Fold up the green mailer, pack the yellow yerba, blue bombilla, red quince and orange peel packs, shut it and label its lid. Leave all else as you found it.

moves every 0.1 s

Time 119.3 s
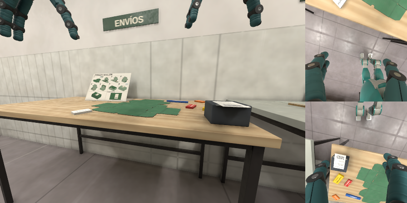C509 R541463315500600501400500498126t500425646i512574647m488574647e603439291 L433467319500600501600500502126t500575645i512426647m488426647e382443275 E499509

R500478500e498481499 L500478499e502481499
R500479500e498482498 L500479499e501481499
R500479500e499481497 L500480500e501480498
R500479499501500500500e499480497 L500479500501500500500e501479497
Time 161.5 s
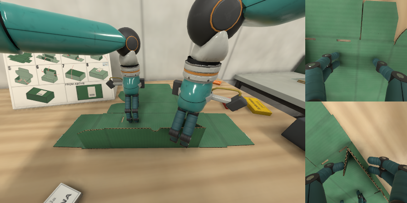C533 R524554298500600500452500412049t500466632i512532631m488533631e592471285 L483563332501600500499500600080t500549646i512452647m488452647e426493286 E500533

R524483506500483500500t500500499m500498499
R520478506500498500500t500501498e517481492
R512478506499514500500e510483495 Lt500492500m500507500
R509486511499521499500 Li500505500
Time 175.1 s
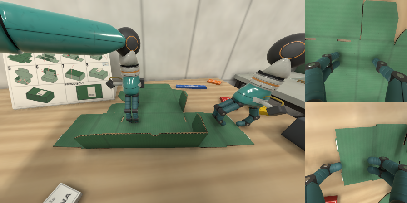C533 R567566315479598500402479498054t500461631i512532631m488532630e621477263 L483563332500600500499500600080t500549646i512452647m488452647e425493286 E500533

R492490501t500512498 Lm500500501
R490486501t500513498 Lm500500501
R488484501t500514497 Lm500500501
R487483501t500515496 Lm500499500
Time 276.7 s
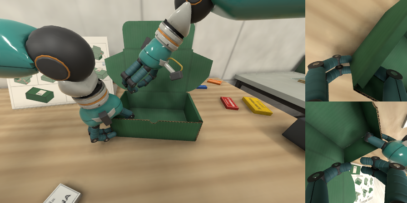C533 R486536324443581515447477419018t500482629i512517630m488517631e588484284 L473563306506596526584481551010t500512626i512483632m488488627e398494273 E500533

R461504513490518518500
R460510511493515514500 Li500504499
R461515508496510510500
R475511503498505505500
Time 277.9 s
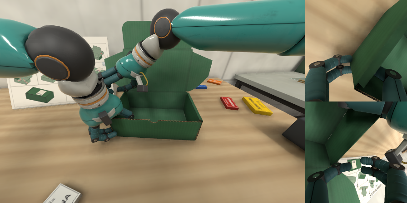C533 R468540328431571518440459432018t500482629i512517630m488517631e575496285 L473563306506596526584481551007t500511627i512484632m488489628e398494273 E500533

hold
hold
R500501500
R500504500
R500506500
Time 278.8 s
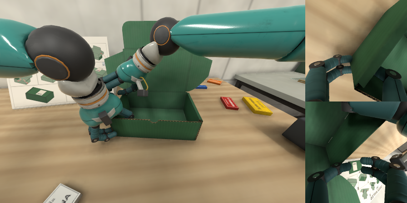C533 R468544328431571518440459432018t500482629i512517630m488517631e574497284 L473563306506596526584481551007t500511627i512484632m488489628e398494273 E500533

R500506501
R500500500 L500500500
hold
Rt500499501 Lt500494497i500506498m500504498
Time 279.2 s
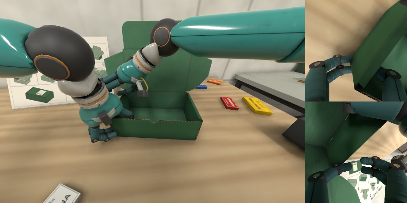C533 R468544328432571518440459432017t500482629i512517630m488517631e574498284 L473563306506596526584481551007t500511627i512484633m488489628e398494273 E500533

Rt500499501
hold
hold
R501498501
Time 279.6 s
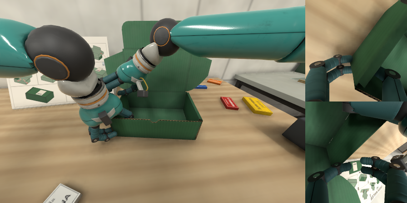C533 R468544328432571518440459432018t500482629i512517630m488517631e574498284 L473563306506596526584481551006t500510627i512485633m488490628e398494273 E500533

R502497500
R504498500
R505500500
R503501500
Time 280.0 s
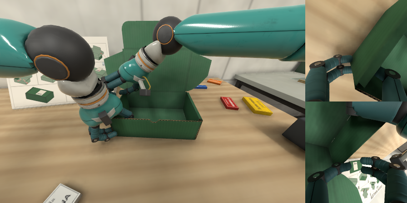C533 R470543328431571518440459432018t500482630i512517630m488517631e576497284 L473563306506596526584481551006t500510627i512485633m488490628e398494273 E500533

hold
hold
R500502500
R501505500
R501507500
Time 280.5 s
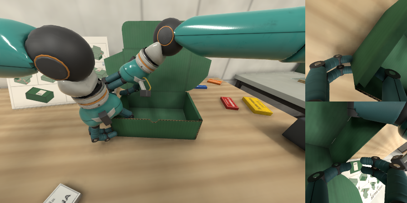C533 R470544328431571518440459432018t500482630i512517630m488517631e576498284 L473563306506596526584481551006t500510627i512485633m488490628e398494273 E500533

R501507500
R502509499
R502510499
R501511499
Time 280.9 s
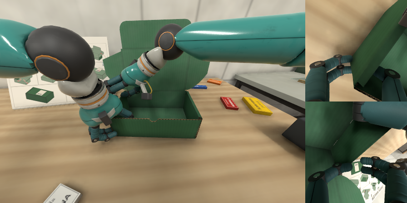C533 R471546329431570518440459431016t500484627i512517630m488517631e576499283 L473563306506596526584481551005t500510627i512485633m488490627e398494273 E500533

R500510499t500497503
R501509499 Li500506498m500502500
R502512499t500497503i500499500 Lt500497499m500500501
R502515499500500499500
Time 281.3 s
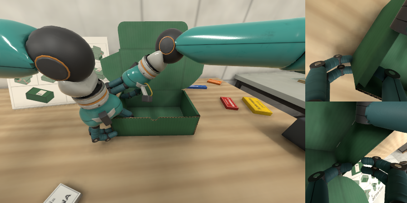C533 R471548329431570518440459432017t500483628i512519630m488517631e576500283 L473563306506596526584481551004t500510627i512485633m488491627e398494273 E500533

R502517498 Lt500497498
R503518497t500498502i500499501
R503520497t500502499i500497501m500498499 Lm500501500
R503520497t500503498m500497498 Lt500496497m500502499
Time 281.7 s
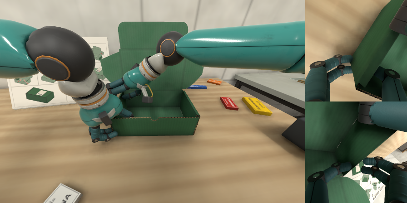C533 R471549330430569519440458432021t500481629i512522628m488517631e576501282 L473563306506596526584481551005t500510628i512485633m488491628e398495273 E500533

R503520496m500497499 Lt500495497
R503521495t500503499 Lm500502499
hold
R504521495
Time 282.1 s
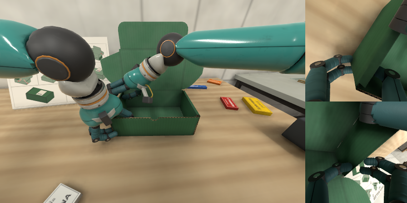C533 R471549330430569518440457432019t500483628i512523627m488514629e576501282 L473563306506596526584481551004t500510627i512485633m488492628e398495273 E500533

hold
R503522495
hold
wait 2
R504514494
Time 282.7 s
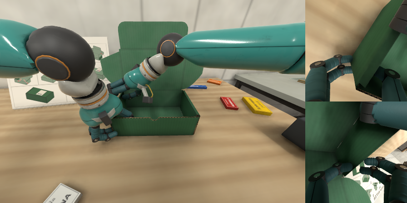C533 R471549330430569518440457432018t500484628i512524627m488514630e576501282 L473563306506596526584481551004t500510627i512485633m488492628e398494274 E500533

R504506495
R503495496
R502486496i500495501
R494486496t500502499i500495499m500499499
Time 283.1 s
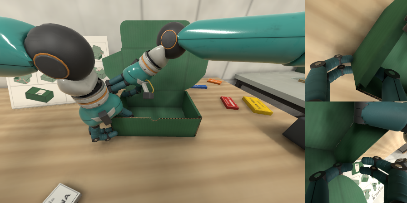C533 R472544328432571518439459432014t500485628i512518630m488514629e577499283 L473563306506596526584481551004t500509627i512486633m488492628e398494274 E500533

R487493497t500497501i500498500m500503501
R489501496t500497502
Ri500500501
hold
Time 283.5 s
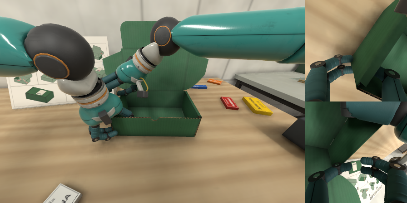C533 R468544327432571519440459431017t500483630i512517630m488517630e575498284 L473563306506596526584481551004t500509628i512486633m488492628e398494273 E500533

hold
R497494502499500502500 L500500500
R495489504499501503500
R497493504499501502500
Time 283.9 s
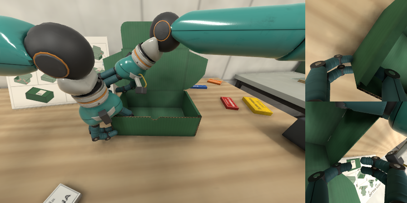C533 R467540328430569519440457432017t500482630i512517630m488517630e574498284 L473562306506596526584481551004t500509628i512486633m488492627e398494273 E500533

R499499501
R500501500
hold
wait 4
R500502499
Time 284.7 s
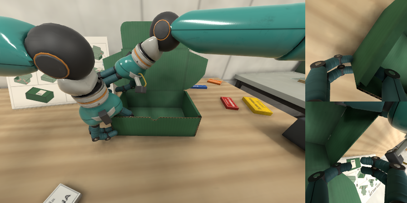C533 R467540328430569518440457432017t500482630i512517630m488517630e574497284 L473563306506596526584481551004t500509628i512486633m488492628e398494273 E500533

hold
R500501500
hold
R501501500
R502502501
R503503502
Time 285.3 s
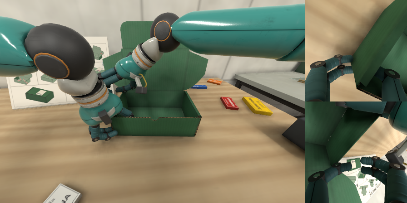C533 R467541328430569518440457432017t500482630i512517630m488517630e575498284 L473563306506596526584481551004t500509628i512486633m488492628e398494273 E500533

R503503502
R502503501
R501505500
R500506500
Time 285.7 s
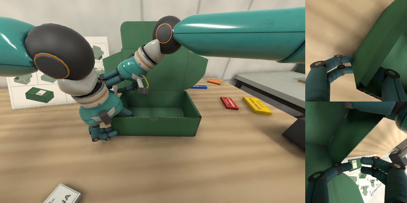C533 R468542329430569518440457432017t500482630i512517630m488517630e575498283 L473563306506596526584481551004t500509628i512486633m488492628e398494273 E500533

R500506500
R500506500
R500507500
R500507500
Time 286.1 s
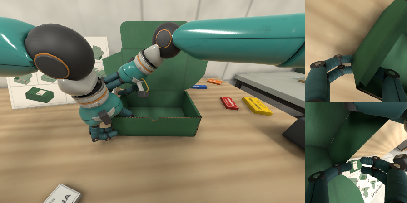C533 R468544329430569518440457432016t500483629i512517630m488517630e575500283 L473563306506596526584481551004t500509628i512486633m488492628e398494273 E500533

R500499499
R500498499t500497501
Rt500498501 Lt500495496m500503498
hold
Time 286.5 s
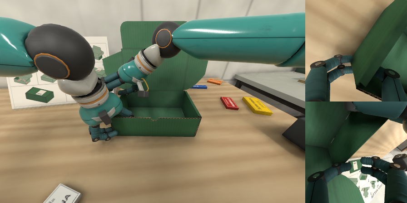C533 R468544329430569518440457432018t500482629i512517630m488517630e575499283 L473563306506596526584481551004t500509628i512486633m488492628e398494273 E500533

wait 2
R500502500
R501505500
R501507500
R501509499
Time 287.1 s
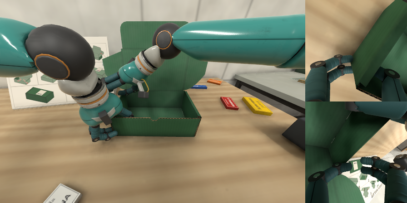C533 R468545329429568519440457432016t500484628i512517630m488517630e575500283 L473563306506596526584481551003t500509627i512486633m488492628e398494273 E500533

R502511499
R502513499
R502515498t500495504 Lt500497497m500502499
R501516497t500493505 Lt500498499m500501500
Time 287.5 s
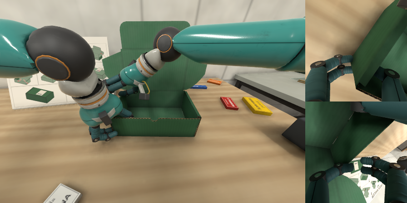C533 R469546330429568519440457432012t500487625i512517630m488517630e575501283 L473563306506596526584481551003t500509627i512486633m488492628e398494273 E500533

R501517497t500491507
R502519497t500490508
R502520496t500488509 Lt500497498
R502521496t500485511 Lm500501499
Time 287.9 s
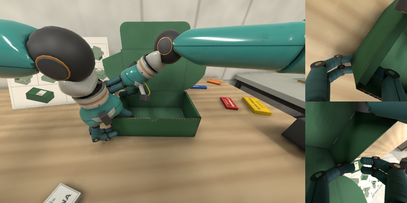C533 R469547331429568520441458431010t500489623i512517630m488517630e575501282 L473563306506596526584481551003t500509628i512486633m488492628e398494273 E500533

Rt500483512 Lt500496497m500502499
R502522495t500481513
R502523495t500479513 Lt500495497i500507498m500503499
Rt500478514 Lm500503498
Rt500476515
Rt500474515 Lm500503498
R502523496t500473515
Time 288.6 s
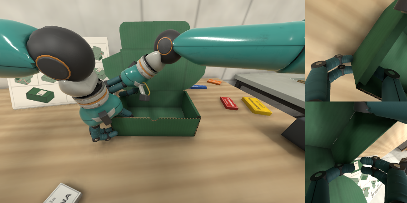C533 R469547331429567520441458431011t500488624i512517630m488517630e575501283 L472563306506596526584481551003t500509628i512486633m488492628e398494274 E500533

Rt500472514
R502523496t500472514
Rt500471514
Rt500471514
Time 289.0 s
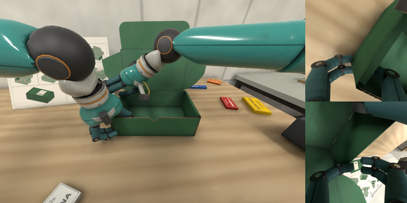C533 R469546330429568520441458431013t500487625i512517630m488517630e575501283 L472563306506596526584481551003t500509628i512486634m488492628e398494274 E500533

Rt500471513
Rt500470513
Rt500470513
Rt500469513
Rt500469513 Lt500492494i500508497m500505497
R503525499t500468513 Lt500488491i500512495m500508495
L501500501500500501500
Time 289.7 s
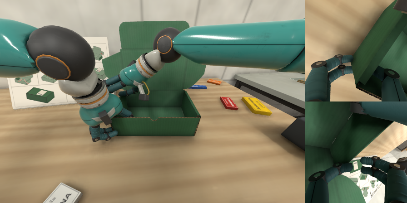C533 R468546330429568520441458431015t500485626i512517630m488517630e575501283 L472563306506596526584481551002t500509628i512486634m488493627e398494274 E500533

L501500501500500504500t500487491i500513494m500509494
Rt500469512 L501501501500501507500m500510494
Rt500469512 L501502501500501508500
Rt500468512 L501502501500501508500
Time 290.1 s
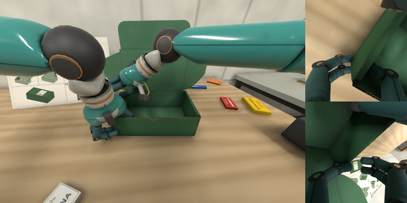C533 R469546330429568520441458431016t500483627i512517630m488517630e575501283 L472563307497596526585488551001t500508627i512487634m488493627e402494277 E500533

L501503500500500507500
L501503500500500506500
hold
hold
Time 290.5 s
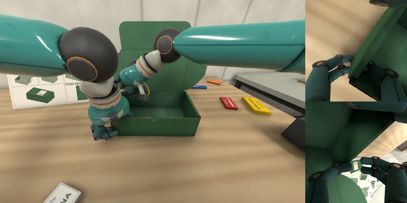C533 R469546330429568520441458431017t500483627i512516630m488517630e575501283 L472563307490596527586495551001t500508627i512487635m488493627e406494279 E500533

L500503501499501501500
hold
hold
Ri500502500 L500501502500500500500i500511495m500510494
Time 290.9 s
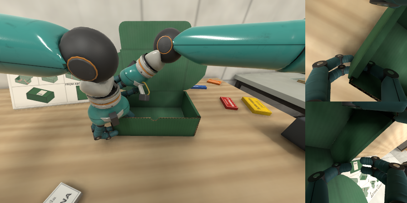C533 R469546330429568520441458431016t500483627i512516630m488517630e575501283 L472563307490596527586495551001t500508627i512487635m488493627e406494279 E500533

hold
Ri500502501
hold
L500501502500500500500
hold
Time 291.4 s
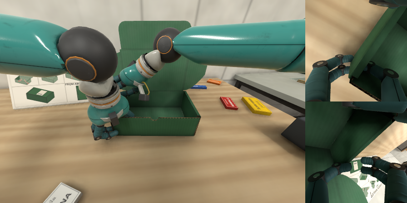C533 R469546330429568520441458431018t500482627i512518631m488517630e575501283 L472563307491596527585494552001t500507628i512487635m488493627e406494279 E500533

hold
Ri500499499
Lt500489491m500510493
R503521500 L500502502499501499500t500494496i500505498m500505497
R502516500497499498500 L500502501499502498500t500501500i500500501m500501500
R501511499496498498500t500470511 L500502500499502497500t500502500i500498500m500498500
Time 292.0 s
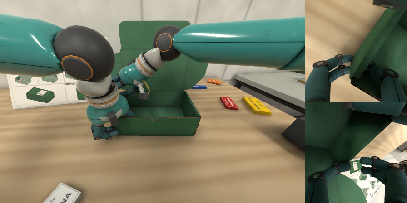C533 R469545329430569519441459431019t500480629i512515630m488517630e575500283 L473563307493596527586492551002t500509628i512486636m488493627e405494278 E500533

R501506500497497499500t500472510 L500502500499501496500t500503500i500497499m500497500
R501502501497497499500 L500502500499501495500t500503500i500496499m500495500
R501499501498498499500t500480506 L500501500499500494500t500509500i500492498m500491501
R499496500498498499500t500488503 L500501500499500494500t500510501i500496497m500493502
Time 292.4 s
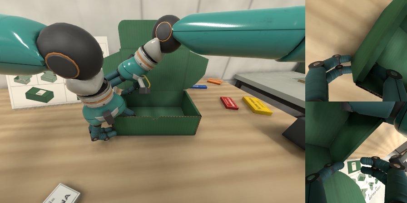C533 R469542328431571515442458430037t500463636i512517630m488517630e574498284 L473562306502596527585485551015t500515628i512481634m488486628e401494276 E500533

R498493499498497499500t500496501 L499501500500500494500t500509501i500499497m500495502
R510492497496499497500t500508498 L499496500500500496500t500503501m500498502
R530493494493503493500t500520494 L499488500t500500501i500501499
R544495492491505490500t500519493 L500484499t500498500i500501499m500499501
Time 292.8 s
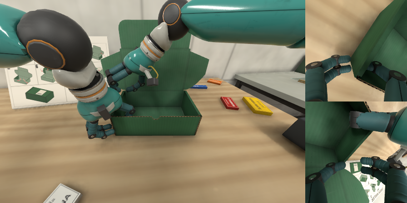C533 R477538327437577511438458434027t500472633i512517630m488517630e578494285 L473558306506596527584480550021t500520629i512481631m488483630e398492274 E500533

R547496491490505489500t500513495 L500483499
R545496491490505489500t500506497e525480498 L500484500
R545496492490505489500t500503499 L500483500
R546496491490505488500 L499483499
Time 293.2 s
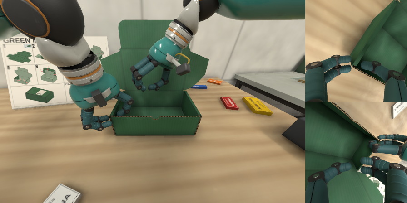C533 R498536323451587504426461445018t500481629i512517630m488517630e590486283 L473550306506596527584481551020t500519629i512481631m488482630e397488275 E500533

R546495492490505489500 L500483499
R539497492492505490500 L498484500497493500500
R528500492495504491500 L493486501494482499500
R521501493497504492500 L491487501493476498500
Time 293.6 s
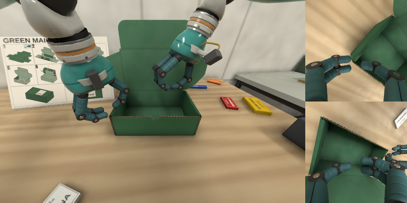C533 R513534319464593499417467454018t500482629i512517630m488517630e597480281 L471543306503597523574483565020t500519629i512482631m488482630e396484276 E500533

R519500494498504492500 L490487501493474498500
R519500493498504492500 L490486501492474498500
R520500493498504492500 L490486501492474498500
R520501493498505493500 L490487501492474499500
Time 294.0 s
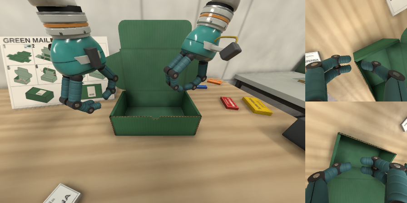C533 R522534316475597499411476461018t500482629i512517630m488517630e601476280 L466536306500599512542489590020t500519629i512482631m488482630e396481276 E500533

R519500493498505493500 L490487502492474499500
R519500493498504492500e506489497 L490487502492474498500
R520500494499504492500 L490487501493475498500
R514500495499503495500 L493490500495482499500
